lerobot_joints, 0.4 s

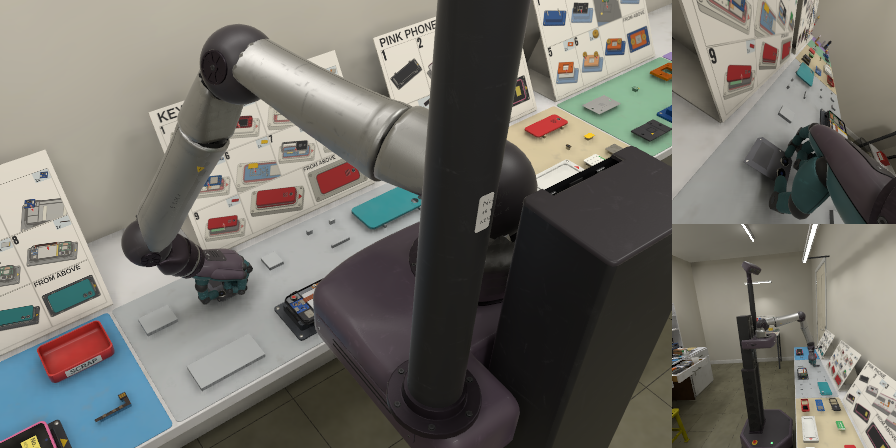R joints -19 83 20 72 118 -66 -18, 504 149 5, 0 -3 -100, 1 -100 3, 17, tips 17 24 107, 17 68 108, 6 43 70, -10 41 61, -21 39 55. Torso joints 876. Base. Camera -321 424 904, 64 -40 -66, -55 -84 -2
{"j1.pos": -18.9, "j2.pos": 83.4, "j3.pos": 19.9, "j4.pos": 72.4, "j5.pos": 117.5, "j6.pos": -66.4, "j7.pos": -18.0, "grip.pos": 17, "thumb_x.pos": 16.7, "thumb_y.pos": 24.1, "thumb_z.pos": 106.8, "index_x.pos": 17.0, "index_y.pos": 67.9, "index_z.pos": 108.1, "middle_x.pos": 6.3, "middle_y.pos": 43.3, "middle_z.pos": 69.5, "ring_x.pos": -9.9, "ring_y.pos": 40.6, "ring_z.pos": 61.2, "little_x.pos": -20.6, "little_y.pos": 39.3, "little_z.pos": 55.0, "t1.pos": 876.4, "forward.pos": 0.0, "left.pos": 0.0, "turn_left.pos": 0.0}

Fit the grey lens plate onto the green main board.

{"j1.pos": -16.7, "j2.pos": 78.0, "j3.pos": 19.5, "j4.pos": 81.1, "j5.pos": 116.3, "j6.pos": -64.4, "j7.pos": -15.7, "grip.pos": 2, "thumb_x.pos": 16.7, "thumb_y.pos": 26.1, "thumb_z.pos": 105.8, "index_x.pos": 18.0, "index_y.pos": 64.0, "index_z.pos": 107.1, "middle_x.pos": 6.3, "middle_y.pos": 43.3, "middle_z.pos": 65.6, "ring_x.pos": -9.9, "ring_y.pos": 41.1, "ring_z.pos": 58.0, "little_x.pos": -20.5, "little_y.pos": 39.7, "little_z.pos": 52.4, "t1.pos": 876.4, "forward.pos": -0.1, "left.pos": 0.0, "turn_left.pos": 0.0}
